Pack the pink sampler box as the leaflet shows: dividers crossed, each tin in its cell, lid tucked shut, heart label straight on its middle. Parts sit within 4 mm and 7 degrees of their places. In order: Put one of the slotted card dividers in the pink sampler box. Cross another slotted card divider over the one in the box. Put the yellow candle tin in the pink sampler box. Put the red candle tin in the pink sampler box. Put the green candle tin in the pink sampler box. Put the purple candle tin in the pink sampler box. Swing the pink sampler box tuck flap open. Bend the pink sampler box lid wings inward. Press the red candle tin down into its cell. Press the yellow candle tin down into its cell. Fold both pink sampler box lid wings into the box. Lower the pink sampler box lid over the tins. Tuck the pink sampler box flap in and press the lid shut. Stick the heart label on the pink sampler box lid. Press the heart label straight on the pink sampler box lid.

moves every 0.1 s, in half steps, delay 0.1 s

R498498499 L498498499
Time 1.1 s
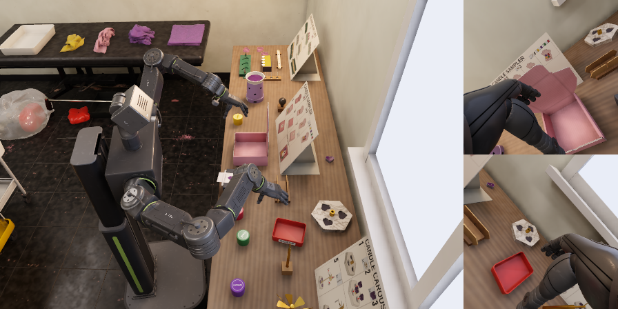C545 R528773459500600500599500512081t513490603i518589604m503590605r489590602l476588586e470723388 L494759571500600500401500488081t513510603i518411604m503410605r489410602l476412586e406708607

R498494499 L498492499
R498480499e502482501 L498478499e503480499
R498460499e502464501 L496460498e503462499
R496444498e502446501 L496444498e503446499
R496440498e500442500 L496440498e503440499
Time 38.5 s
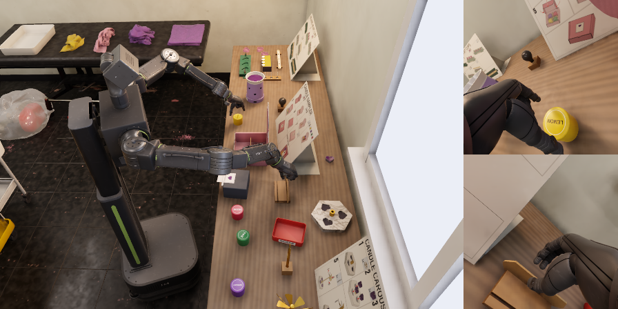C545 R552815521500600500600500495022t513522605i520556606m505557605r491533555l482533550e479737476 L496815646500600500411499454047t512501605i513420606m505463562r492467555l482467549e411734651

R496530498 L497536497t500490500i500508501m500500497r500500498l500500498
L496518498t500487501i500512502
Lm500500497r500500497l501500498
Lt500512499i500490498m500500503r500500502l500500502
Lt500516498i500488497r500500502l500500502
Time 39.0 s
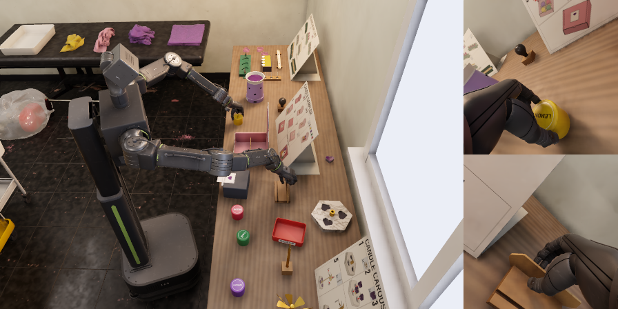C545 R552820521500600500600500494022t513522605i520556606m505557605r491533555l482533550e479740478 L496821646500600500411500454033t512491606i513428608m505463559r492467552l482467547e412736650

Lt500516497i500488496r500499503
Rt500506500i500494500m500495500 Lt500499499i500498499l500500501
Lt500489500i500508500r500500501
Rt500506500i500494500m500495500 Lt500486501i500515501
Rt500506500i500493500m500494500 Lt500488500
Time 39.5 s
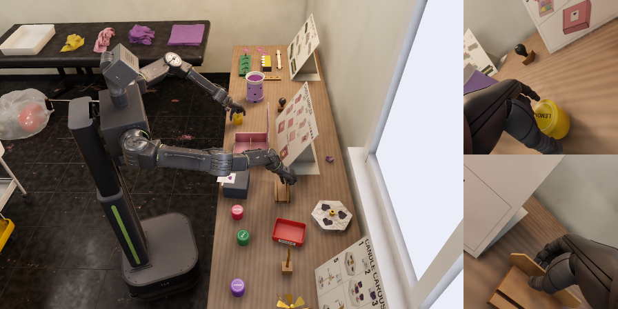C545 R552821521500600500600500494013t513526605i520551606m505552605r491533555l482533550e479740478 L495821646500600500411500454043t512498605i513422605m505463562r492466556l482467550e412736650

Rt500505500i500494500m500495500 Lt500490500i500511500
Rt500506500i500493500m500494500 Lt500499500i500502500
Rt500506499i500495499m500494499 Lt501494500i501507500m500500498r500500498l500500499
Rt500504499i500497499m500498499 Lt501487499i501513499m500500497l501500498
Rt500507497i499495498m500498498l500500499 Lt501486499i501514499r500500497
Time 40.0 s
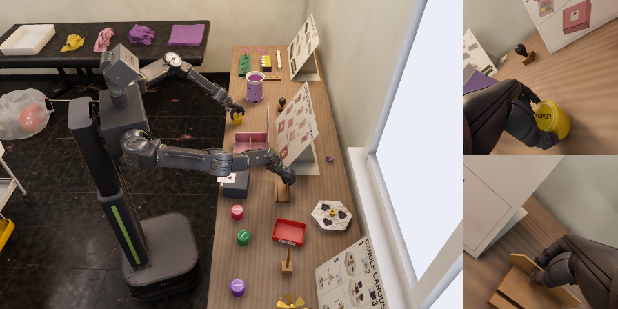C545 R552820521500600500600500494000t513532605i520544606m505545606r491533555l482533550e479740478 L495821646500600500411500454033t513492605i513430606m505463562r492466555l482467550e412736650

Rt501513495i498493497m500496497r500500498l500500498 Lt501485498i501515498m500500497l501500498
Rt501516494i497491497m499494497l501500498 Lt501484498i501516498m500500497r500500498l501500498
Ri497491496r500500497l501500498 Lr500500498l500500498
Rl501500498 Li501515498m500500497r500500498l500500498
Rt502514494m500494497r500500498
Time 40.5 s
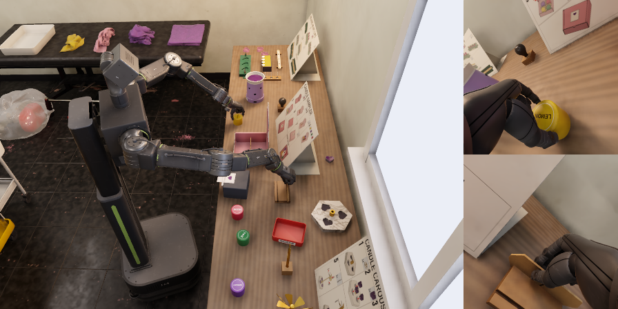C545 R552821521500600500600500494000t512534604i520544606m505545605r492533553l482533548e479740478 L496821646500600500411500454032t513491605i513431606m505463557r492467552l483467546e412736650

Rr500500498l500500498 Lm500500498r500500498l500500498
Lm500500498r500500498
Rr500500498l500500498
hold
R498496499r500501498l500501498 L498494499t500485498m500499499r499499499l500499499
R498480499 L498474499
R498458499 L498450499501498498500
